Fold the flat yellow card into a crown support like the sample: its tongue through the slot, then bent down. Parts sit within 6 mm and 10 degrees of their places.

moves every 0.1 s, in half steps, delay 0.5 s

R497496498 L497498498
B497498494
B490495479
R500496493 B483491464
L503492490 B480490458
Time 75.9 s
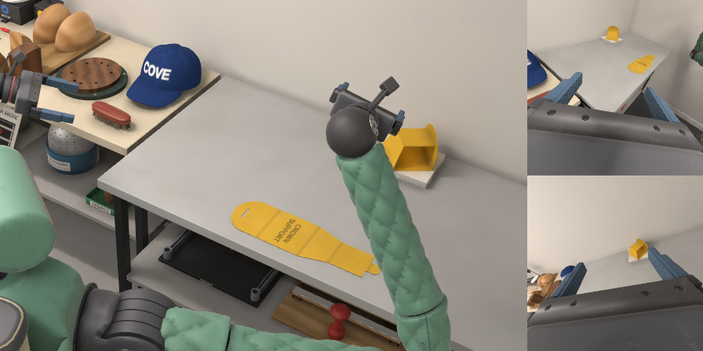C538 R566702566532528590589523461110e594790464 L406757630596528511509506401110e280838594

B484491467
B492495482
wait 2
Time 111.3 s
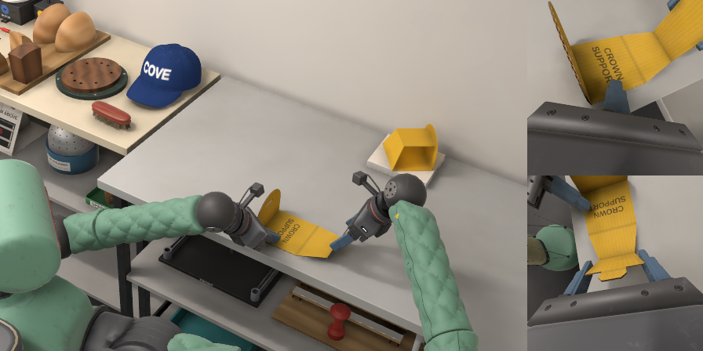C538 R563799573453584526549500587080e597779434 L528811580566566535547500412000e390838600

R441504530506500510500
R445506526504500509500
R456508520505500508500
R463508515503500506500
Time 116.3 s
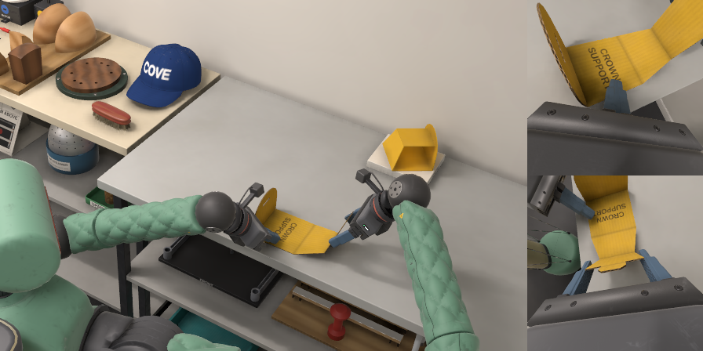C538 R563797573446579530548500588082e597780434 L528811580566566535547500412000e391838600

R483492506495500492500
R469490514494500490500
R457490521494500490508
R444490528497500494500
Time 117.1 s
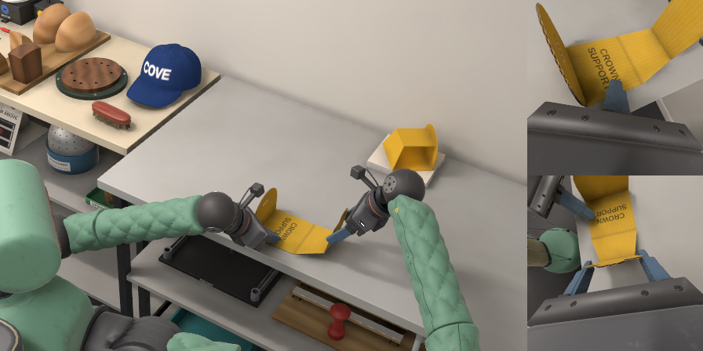C538 R562796574449581528548500588080e597774436 L528811580566566535547500412000e390838600

R441508530507500509500
R451508524507502509500
R462508517502500508500
R473506510501500505500
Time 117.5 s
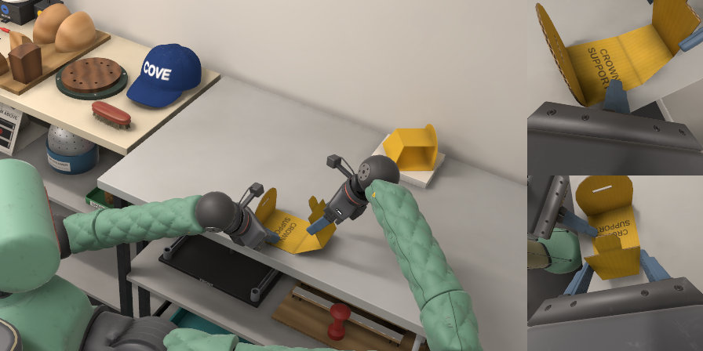C538 R549795581452584526548500588080e598761443 L528811580566566535547500412000e391838600

R484504504
hold
R495498497499500502500
hold
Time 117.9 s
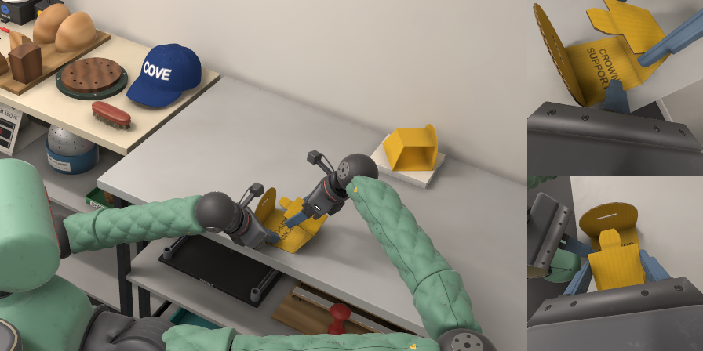C538 R538797587449581529548499588080e597753449 L528811580566566535547500412000e391838600

R497498498
hold
hold
R494498499497500498500
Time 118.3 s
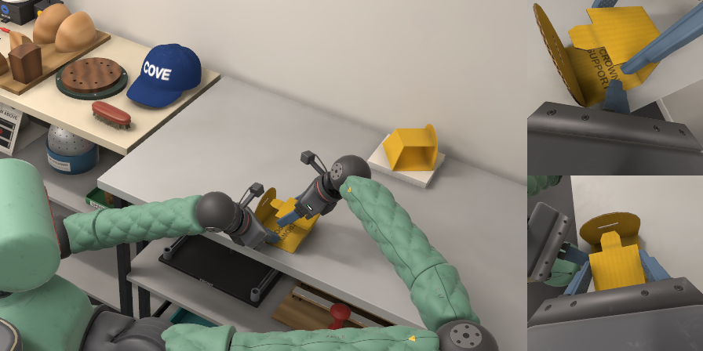C538 R534798589447579530548499588079e597751451 L528811580566566535547500412000e391838600

R490500501496500495500
R487500502495500492500
R487500502495500492500
R490498501496500495500
hold
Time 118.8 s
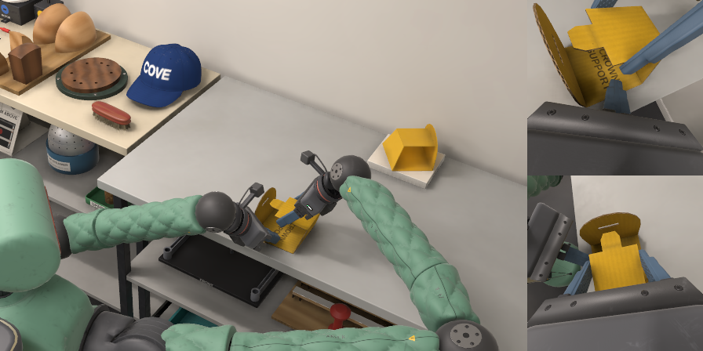C538 R534798589447579530548499588079e597751451 L528811580566566535547500412000e391838600

hold
hold
R493498500498500499500
R486498504
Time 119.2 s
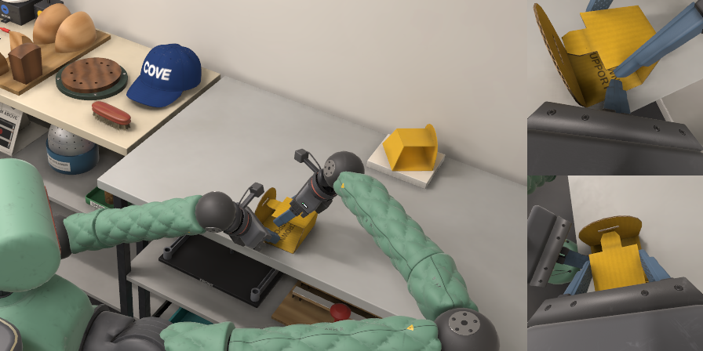C538 R533799590450582528548499588079e596747454 L528811580566566535547500412000e391838600

R485498505498500496500
R487498502
R490498501498500496500
R491500499498500496500
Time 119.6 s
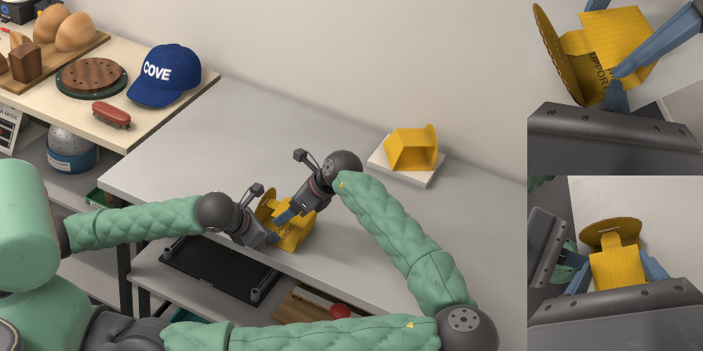C538 R532799590451583527548499588079e596746455 L528811580566566535547500412000e391837600

R487498502498500499500
R483496506501500503500
R479496508501500505500
R476498509501500505500
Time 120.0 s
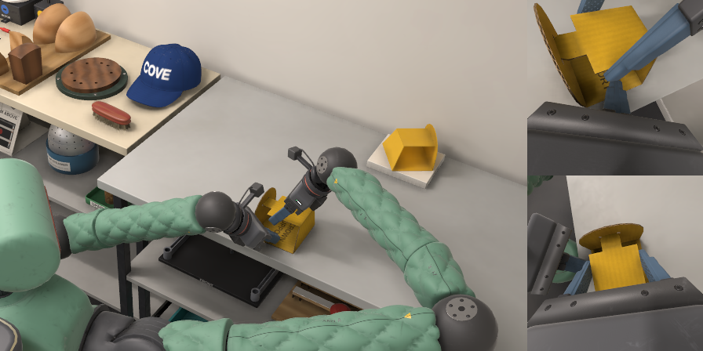C538 R530799592453584526548499588079e596742457 L528811580566566535547500412000e391838600

R477498507503500506500
R480498507503500506500
R486498504
R492496502501500503500
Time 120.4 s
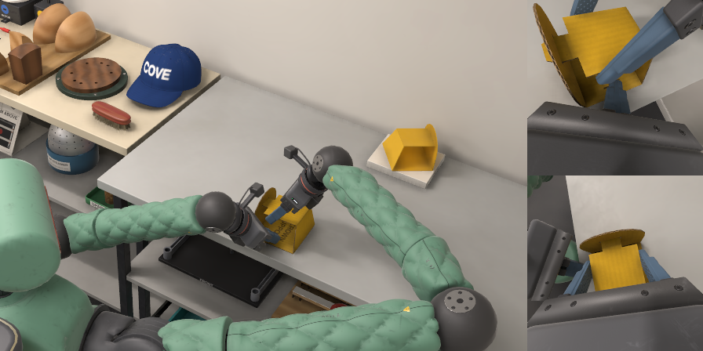C538 R528799593453584526548500588079e595740459 L528811580566566535547500412000e391837600

hold
R496496500
hold
hold
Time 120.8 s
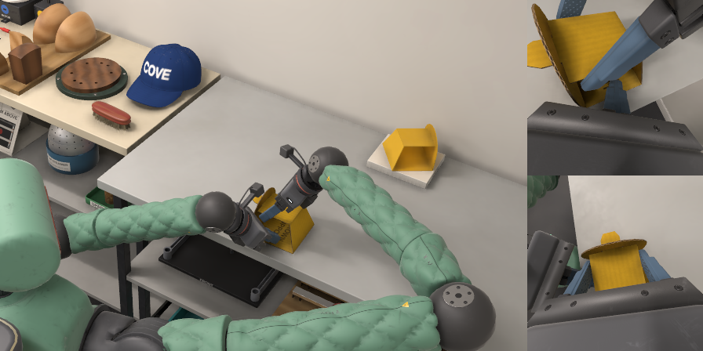C538 R524800595450582528548500588080e595739461 L528811580566566535547500412000e391837600

R496496500502500501506 L498508499
L498510499
R489496503502500504500e503510506 L498514499
R482496508505502508500e503514511
R478500510506502510500 L500516500
R478500510506502510500
R479502508504502509500
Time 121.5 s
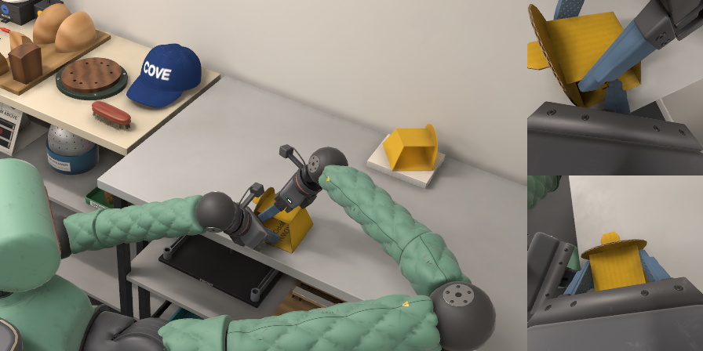C538 R524800595449581528548500588079e595739462 L528811580566566535547500412000e391838600

R482504508504502509500
R482504508504502509500
R482504508505502512500
R482506508505502512500
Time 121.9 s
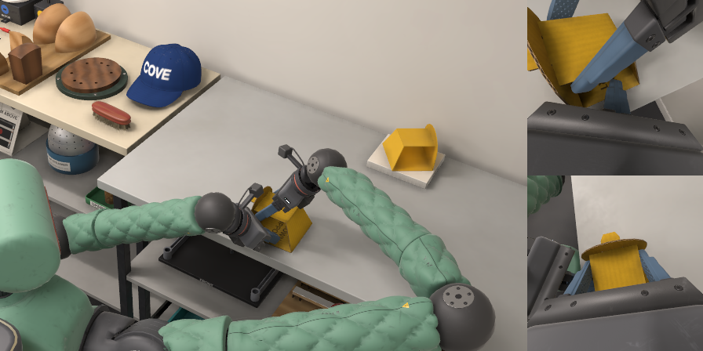C538 R522800596446579529547499588079e595741463 L528811580567566536547500412000e390838600

R484508507505502512500
R488506505504502509500
hold
R498500499
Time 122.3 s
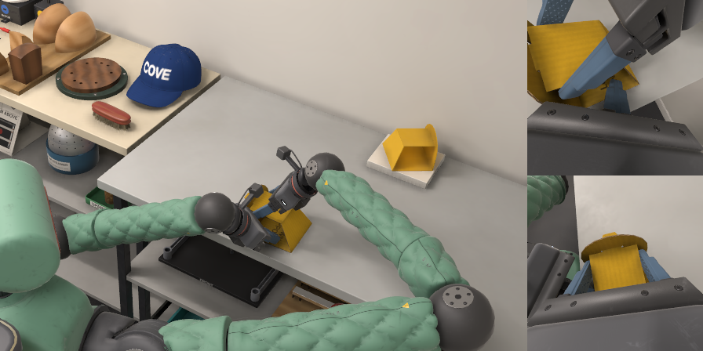C538 R519801597442575532547499588079e595742463 L528811580567565536547500412000e390838600

R499498497
R501498498
hold
R501498498
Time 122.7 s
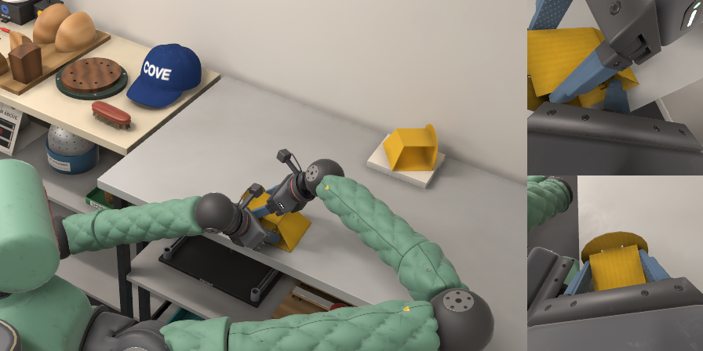C538 R516802598437570535547499588079e596745463 L528811580567565536547500412000e390838600

hold
hold
R498498499500500500500
hold
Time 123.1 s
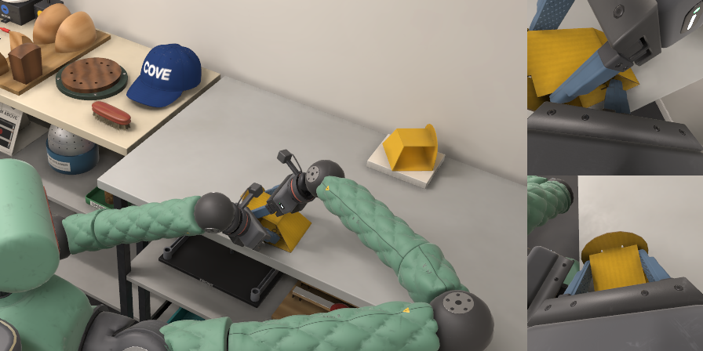C538 R516802599437569535547499588079e596746463 L528811580567565536547500412000e390838600

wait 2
R499498497500500500527 L499510497498498503500
L494504494498494503500
L480494486498492503500
L462484478499494502500e487474518
R504498493 L439476473500496500500e463460536
R513502487 L418474477501498498500e446472533
R526512480498498499500 L406476494502500497500e433498523
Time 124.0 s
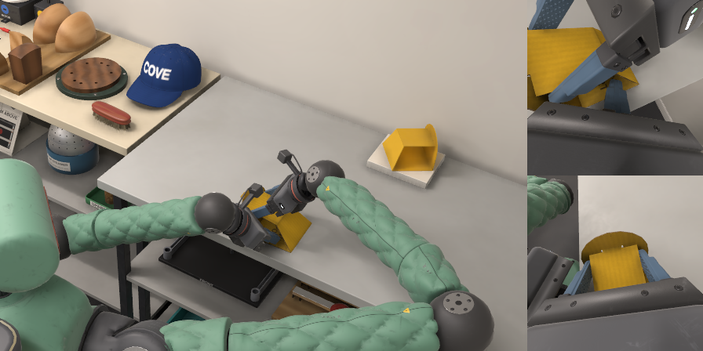C538 R517802599437569535548499588079e596746463 L528811580566566536548500412000e391838600

R537518477 L405476516
R539526477496498495500 L410476538502502497500
R538528478496498491500 L421472551502504497500
R526526483494498490500 L444468567503510495500
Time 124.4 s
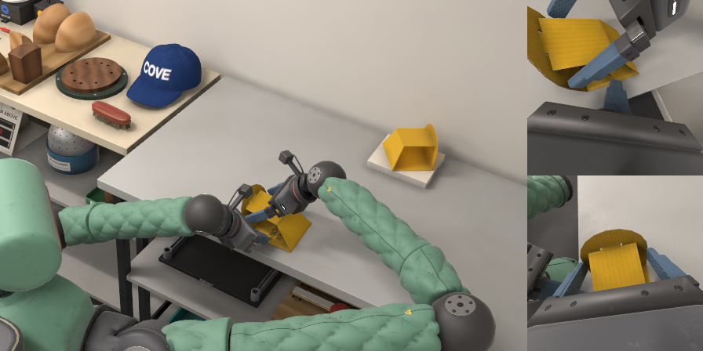C538 R518802598437569535548499588106e596746462 L519808576564566539551500414000e388834603

R517520487495498492500 L471464576502516497500
R509516493 L496464581502518497500
R502514497499500497500 L514464578502518497500
R499512497 L531472562502514497500
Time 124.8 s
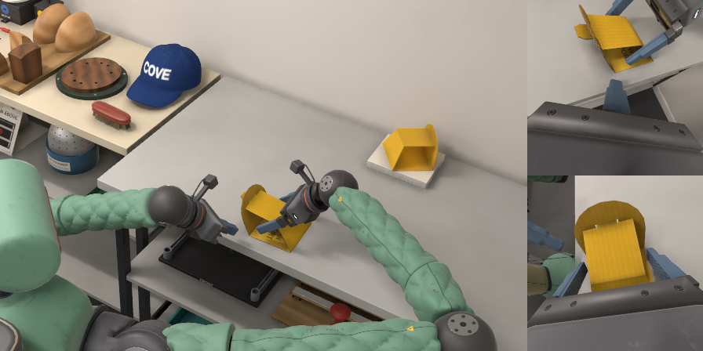C538 R525807594437571533546500589106e597752457 L501804580567564539550500414000e372833608

R499512497 L541482540501510498500
L545496522501504498500
L541506510
L530516501
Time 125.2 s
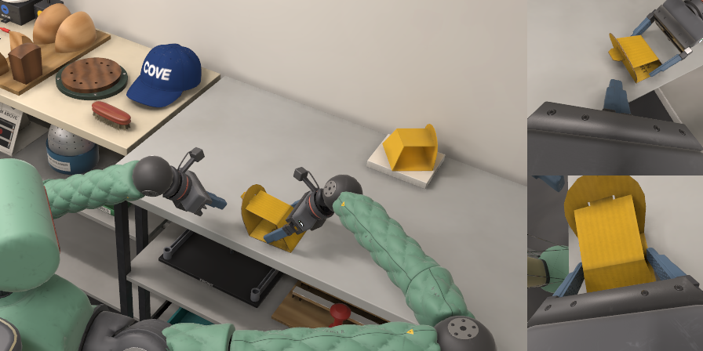C538 R529811592440574530545500589106e598754455 L496797596572561532541500409000e357830612

L518522497
L510526494
R497512498 L509526493
L509522493
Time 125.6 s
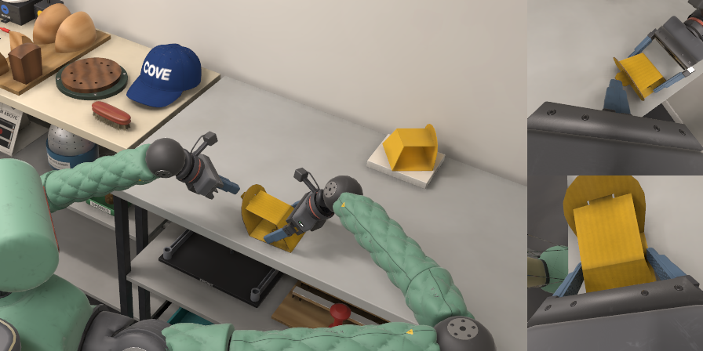C538 R529811592440574531545500589106e598754455 L505795604574560528535500406000e359827613

L510516494
L511512493
L511508493
L509504493
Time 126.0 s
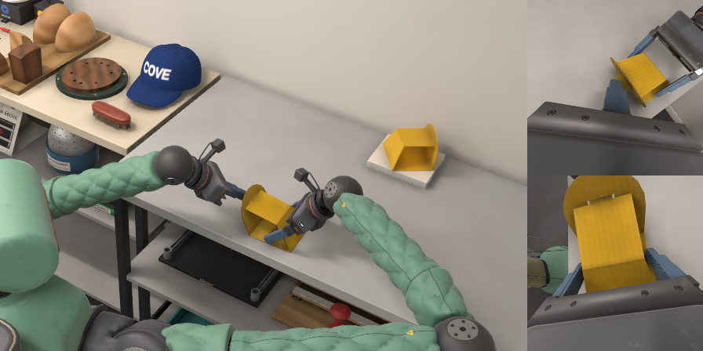C538 R529811592440574531545500589106e598754455 L508800604574560529536500407000e362829611

L506500494
hold
hold
hold
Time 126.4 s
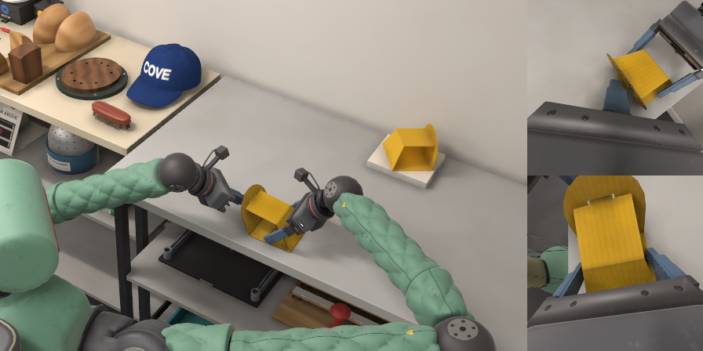C538 R529811592440574531545500589106e598754455 L511803603575560529536500407000e363831610

L500498500498502499500
L501496503
hold
L500494500500502500500
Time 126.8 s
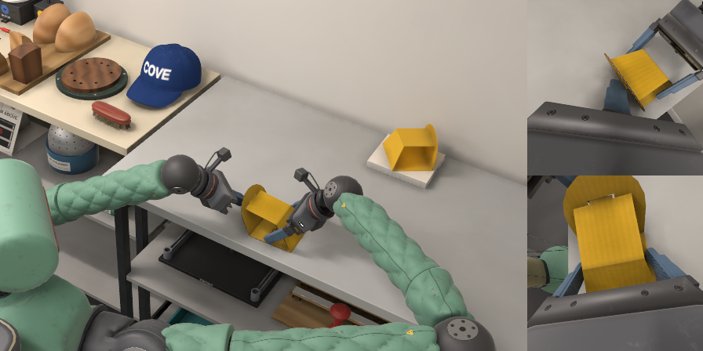C538 R529811592440574531545500589106e598754455 L512804602574560529536500407000e364832610

hold
hold
hold
hold
hold
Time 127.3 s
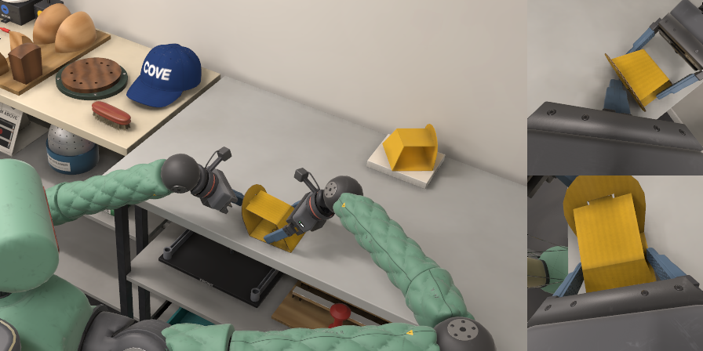C538 R529811592440574531546500589106e598754455 L512804602575560528535500406000e364832610

hold
hold
hold
hold
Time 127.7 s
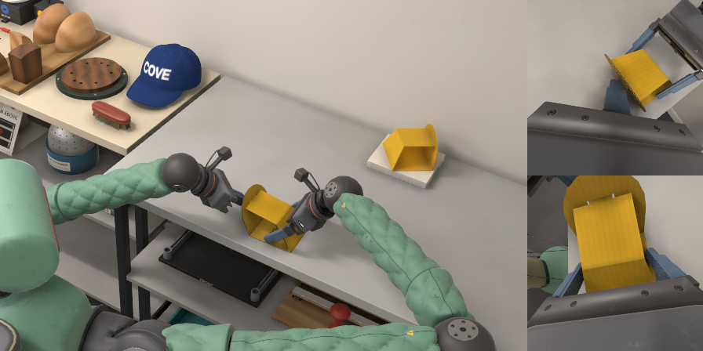C538 R529811592440574531546500589106e598754455 L512804602575561527534500406000e364832610

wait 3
L501496498
L505496496
L511496493
L515494490
L519494488
L522494487
L523496485
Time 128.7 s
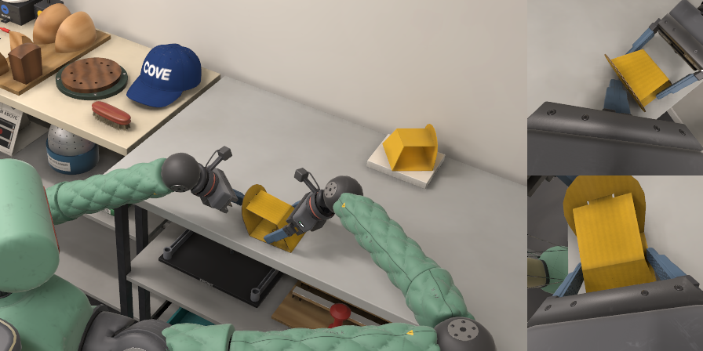C538 R529811592440574531546500589106e598754455 L512803602575561527534500406000e364832610

L522498487
L518500490
L512502491
L509502493
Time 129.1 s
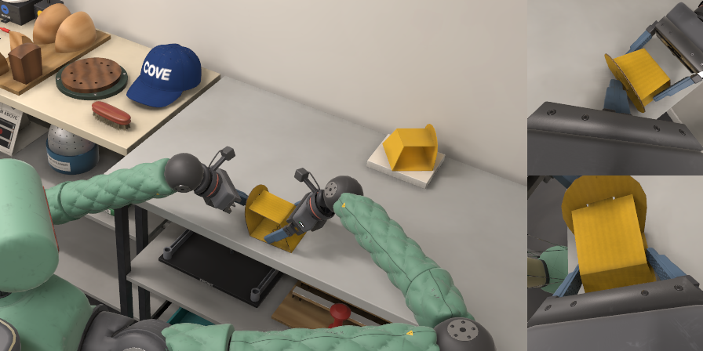C538 R529812592440574531546500589106e598754455 L514802601575561528535500406000e367831610

L505502496
L496500500
L486500504
L474498508
